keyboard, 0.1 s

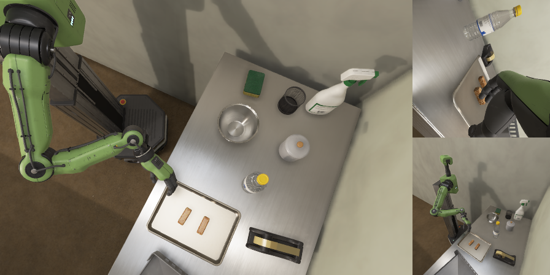R -153 952 76, -13 82 -56, 91 -13 -39, 55, tips 15 15 125, 21 84 126, 4 86 125, -12 89 122. Camera 1024, 1 97 26, 100 -1 0

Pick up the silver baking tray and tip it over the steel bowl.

> a1 f2 s1 z12 thumb 0 -1 -1
